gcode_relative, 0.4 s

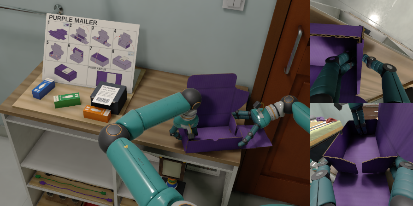R 634 -11 42, -21 89 -40, 97 23 -1, 126, tips 0 -79 143, 12 76 145, -12 69 147. L 599 187 28, 20 2 -98, -15 99 -1, 2, tips 0 8 143, 12 -11 144, -12 -11 145. Base. Camera -350 329 995, 76 -2 -64, 0 -100 4

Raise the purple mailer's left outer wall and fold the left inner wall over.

T1 G91 G1 X0.0 Y0.0 Z0.0 A0.0 B0.0 C0.0 S112.0
T1 M100 (thumb) 0.0 3.5 1.3
T1 M100 (index) 0.0 -5.3 1.4
T1 M100 (middle) 0.0 -6.1 0.5
T2 G91 G1 X6.8 Y2.3 Z6.6 A-6.8 B-12.2 C-3.6 S18.9
T2 M100 (thumb) 0.0 11.1 2.2
T2 M100 (index) 0.0 -11.2 1.7
T2 M100 (middle) 0.0 -11.3 1.9
